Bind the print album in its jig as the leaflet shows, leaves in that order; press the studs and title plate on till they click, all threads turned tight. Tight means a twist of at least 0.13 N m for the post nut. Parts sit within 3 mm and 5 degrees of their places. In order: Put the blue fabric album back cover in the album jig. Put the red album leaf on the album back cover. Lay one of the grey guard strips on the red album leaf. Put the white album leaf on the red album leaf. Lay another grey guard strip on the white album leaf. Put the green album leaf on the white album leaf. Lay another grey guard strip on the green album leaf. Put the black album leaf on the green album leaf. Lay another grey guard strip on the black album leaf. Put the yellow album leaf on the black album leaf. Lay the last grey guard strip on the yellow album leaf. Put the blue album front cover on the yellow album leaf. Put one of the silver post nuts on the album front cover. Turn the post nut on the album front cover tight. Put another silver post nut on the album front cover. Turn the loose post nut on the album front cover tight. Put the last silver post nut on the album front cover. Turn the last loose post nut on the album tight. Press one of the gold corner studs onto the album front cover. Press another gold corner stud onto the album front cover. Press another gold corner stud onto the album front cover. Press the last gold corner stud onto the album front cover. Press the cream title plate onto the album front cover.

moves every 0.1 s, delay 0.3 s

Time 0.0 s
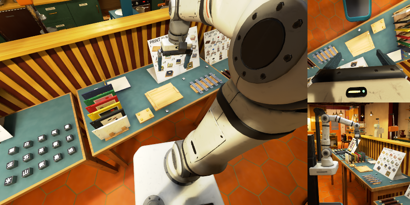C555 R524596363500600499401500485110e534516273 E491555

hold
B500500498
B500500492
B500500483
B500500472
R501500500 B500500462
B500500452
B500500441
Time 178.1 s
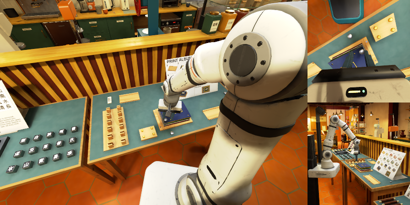C549 R523647345500600499400500505034e538521284 E509549

R508500489500458499500
R508501489500459499500
R507505490500461500500
R506510492500464500500
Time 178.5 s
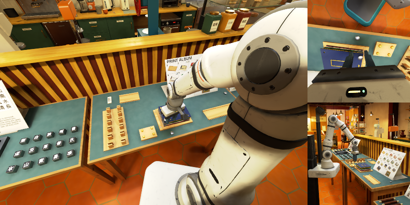C549 R526647340500600499416499446034e540520279 E509549

R504519494500476500500
R503525495500489500500
R502527497500496500500
R501525498
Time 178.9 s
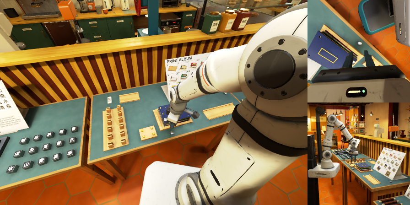C549 R529649335500600499461499408034e541519277 E509549

R500515499
hold
hold
hold
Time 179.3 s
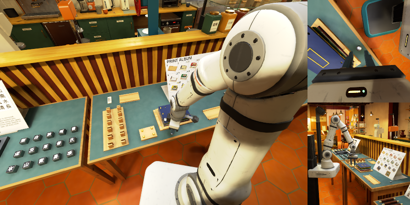C549 R530661334500600499471499404034e539522288 E509549

R500511501
R500521501
R500523500
R500519499
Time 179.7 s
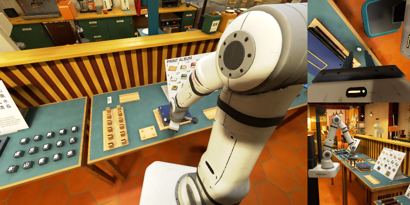C549 R530662334500600499471499404034e539522289 E509549

R500511499
hold
hold
R500500500500500500466
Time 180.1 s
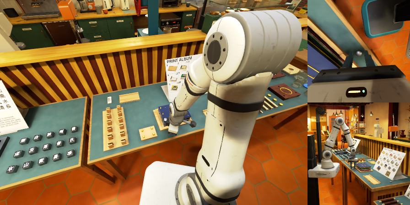C549 R530671334500600499471499404034e537526299 E509549

R500500500
hold
hold
hold
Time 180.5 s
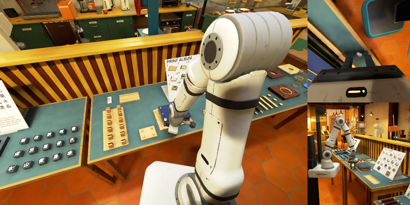C549 R530672334500600499471499404031e536527300 E509549

hold
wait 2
R500490500
R500479500
R500465500
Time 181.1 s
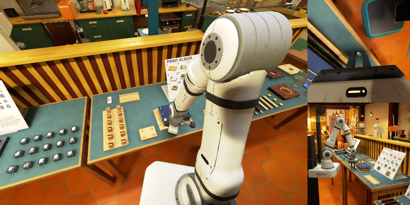C549 R530672334500600499471499404019e536527300 E509549

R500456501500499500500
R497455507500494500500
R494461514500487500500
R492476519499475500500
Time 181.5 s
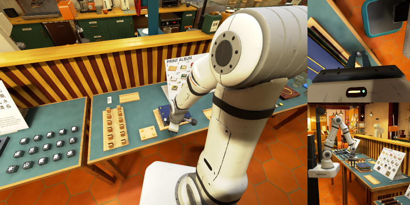C549 R530663334500600499471499404019e538523290 E509549

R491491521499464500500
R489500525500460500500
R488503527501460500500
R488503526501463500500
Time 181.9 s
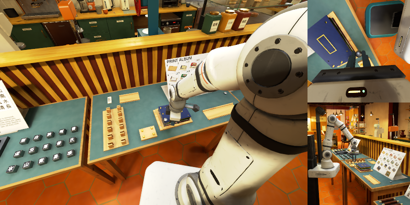C549 R528647339500600499492499400019e540520278 E509549

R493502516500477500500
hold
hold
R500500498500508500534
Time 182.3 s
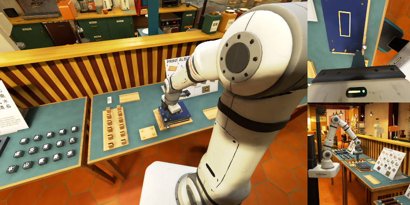C549 R523648350500600499549499413000e538522287 E509549

R500502497500516500500
R501502496500525500500
R502502495500532500500
R502503494500536500500
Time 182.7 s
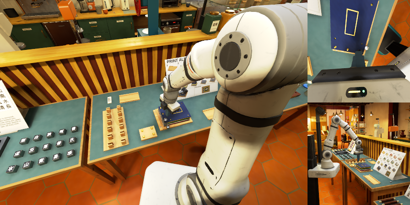C549 R522648351500600499551499414000e537522289 E509549

R501503494500537500500
R501503494500537500500
R501503493500538500500
R502503492500538500500
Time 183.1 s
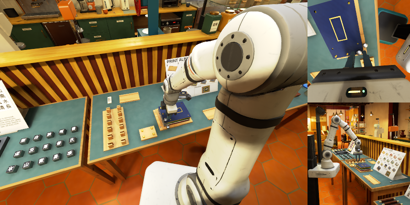C549 R523649349500600499508499400028e537522288 E509549

R502504492500538500500
R501504493500538500500
R501504494500538500500
R501504495500536500500
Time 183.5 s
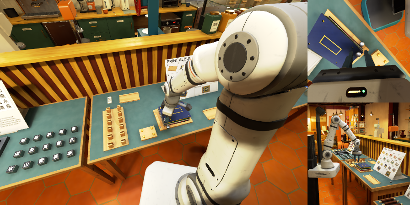C549 R523650346500600499453499412034e538522287 E509549

R501505495500533500500
R501509495500522500500
R501512497500511500500
R500508498500505500500
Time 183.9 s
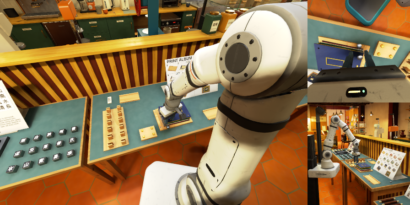C549 R524652343500600499413500451034e538522286 E509549

R500503499
hold
hold
R500508501
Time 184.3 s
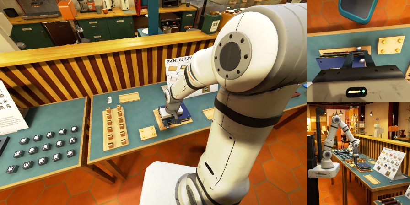C549 R524656342500600499404500472034e537522289 E509549

R500516501
R500518501
R500517500500499500500
R500516500
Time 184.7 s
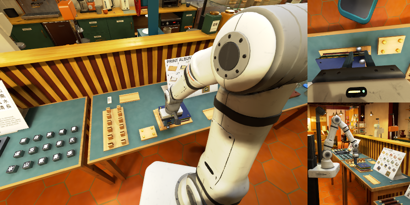C549 R524658342500600500404500472034e537523290 E509549

R499514500
R500508500
hold
hold
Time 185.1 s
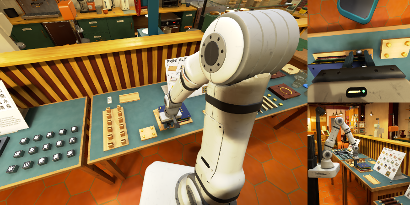C549 R524665342500600499404500471034e535526298 E509549

R500500500500500500466
hold
hold
hold
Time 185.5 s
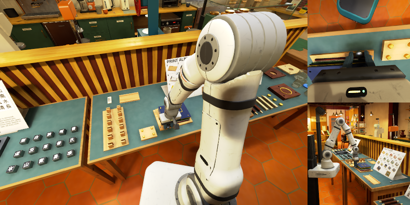C549 R524668342500600499404500471034e534527300 E509549

hold
hold
hold
hold
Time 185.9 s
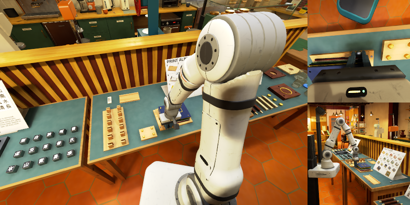C549 R524668342500600499404500471019e534527300 E509549

R500489500
R500479500
R500474499
R499473500
R498473504499494500500
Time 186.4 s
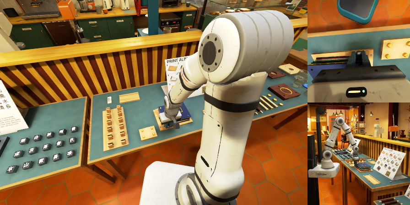C549 R524665342500600499404500471019e535526298 E509549

R498476507499486500500
R497484509500476500500
R496491511500466500500
R495494513500462500500
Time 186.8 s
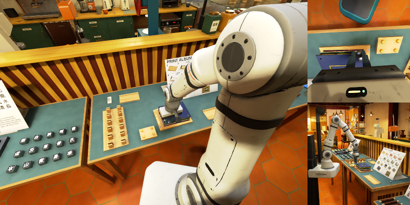C549 R524653343500600499406500465019e537522288 E509549

R495496514500461500500
R495497514500461500500
R495497514501461500500
R495496514501461500500
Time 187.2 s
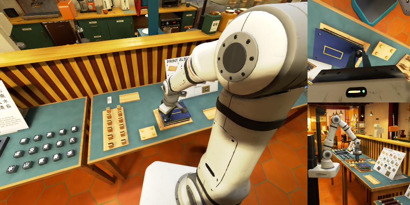C549 R522649348500600499435499424019e537522287 E509549

R495495513500461500500
R495496513500461500500
R495497514500461500500
R495496514500461500500
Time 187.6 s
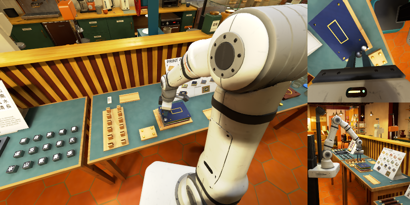C549 R520647354500600499489499401019e536523290 E509549

R495496514500460500500
R495496514500460500500
R495496514500461500500
R495497513501461501500
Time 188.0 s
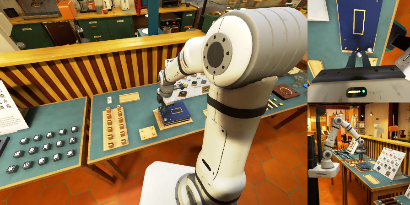C549 R517646360500600499547499412019e535524294 E509549

R495498512500461501500
R496498511500461500500
R496501510500463500500
R496509510501472500500
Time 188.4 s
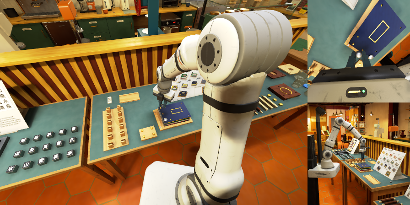C549 R515644366500600499589500454019e534526297 E509549

R497517510501483500500
R498520506500492500500
R499519502
R500511499
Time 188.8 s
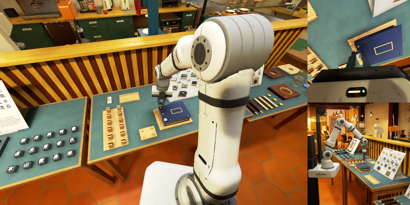C549 R513647371500600499600500500019e533528302 E509549

R500503500
hold
hold
R501502500
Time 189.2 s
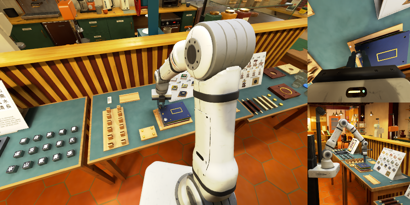C549 R513653372500600499600500504019e531531307 E509549

R501504499
R500506499
R500506500
R500505500
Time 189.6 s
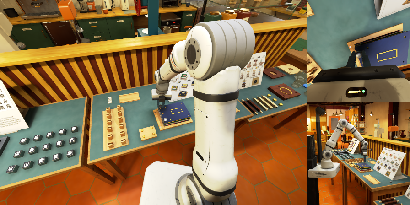C549 R513654372500600499600500504019e531531307 E509549

R500504500
R500503500
hold
hold
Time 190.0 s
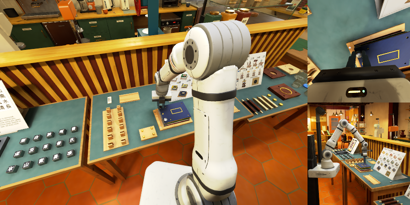C549 R513656372500600499600500504019e531532309 E509549

R500501500
R500502500500504500500
R500502500500524500500
R500502499500547500500
R500502499500557500500
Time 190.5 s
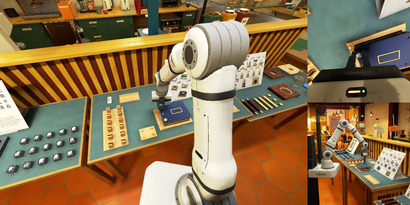C549 R513657372500600499600500503019e530532309 E509549

R500502499500559500500
R500502499500560500500
R500502499500560500500
R500502499500560500500
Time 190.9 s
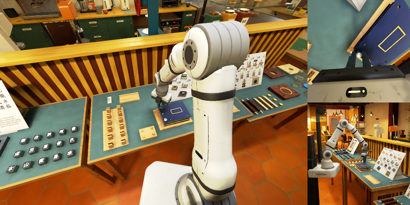C549 R513657372500600499580499440019e530532309 E509549

R500502499500560500500
R500502499500560500500
R499502500500560500500
R499502500500560500500
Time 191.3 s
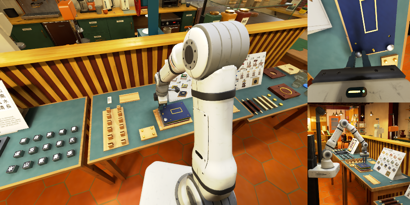C549 R513657372500600499502499400019e531532309 E509549

R499502500500560500500
R499502500500560500500
R499502500500560500500
R500502500500560500500
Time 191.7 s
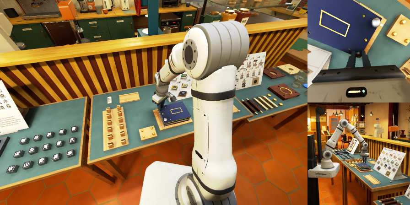C549 R513657372500600499423500436019e530532309 E509549

R500502500500560500500
R500502500500560500500
R500502500500560500500
R500502501500560500500
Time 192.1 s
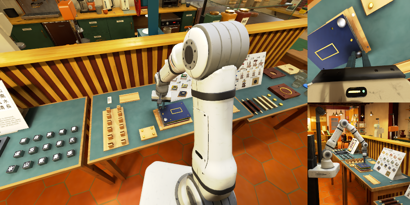C549 R513657372500600499402500520019e531532309 E509549

R500502501500560500500
R500502500500560500500
R500502500500560500500
R500502500500559500500
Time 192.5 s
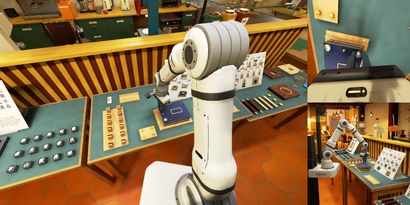C549 R513657372500600499455501589019e530532309 E509549

R501502500500559500500
R501502500500560500500
R501502500500556500500
R501502500500535500500
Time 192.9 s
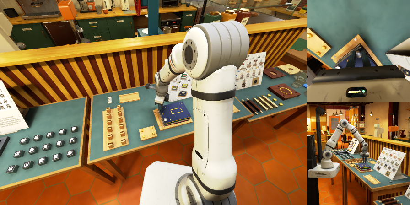C549 R513657372500600499541501591019e530532309 E509549

R501502500500513500500
hold
hold
R500502500500500500510
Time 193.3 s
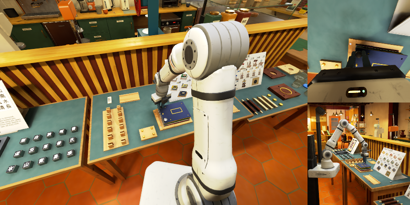C549 R513657372500600499587500549019e531532309 E509549

R500502500500500500507
hold
hold
R500499499500496500500
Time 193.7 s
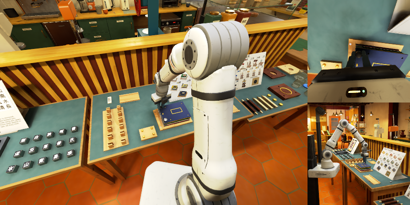C549 R513657372500600499588500548019e531532309 E509549

R500500500500476500500
R500500500500453500500
R500500500500443500500
R500499499500441500500
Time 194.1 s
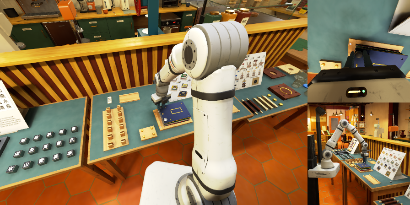C549 R513657372500600499584500554026e530532309 E509549

R500500500500441500500
R500500500500441500500
R500500500500441500500
R500499499500441500500
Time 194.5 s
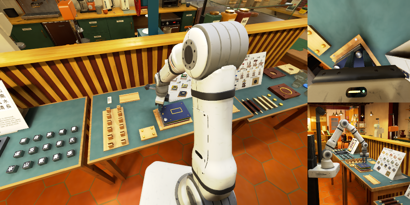C549 R513657372500600499515501599026e530532309 E509549

R500499499500441500500
R500500500500441500500
R500500500500441500500
R500500500500441500500
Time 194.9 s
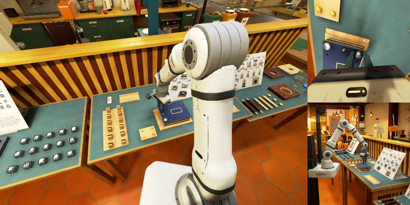C549 R513657372500600499432500573026e530532309 E509549

R500500499500441500500
R500500499500440499500
R500500500500440499500
R500500500500441500500
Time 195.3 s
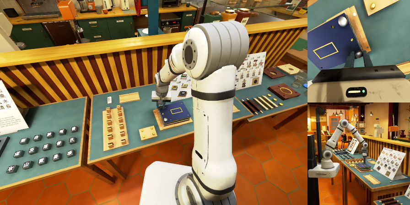C549 R513657372500600499400500493026e530532309 E509549

R501500500500441500500
R501499500500441500500
R500499500500441500500
R500500500500441500500
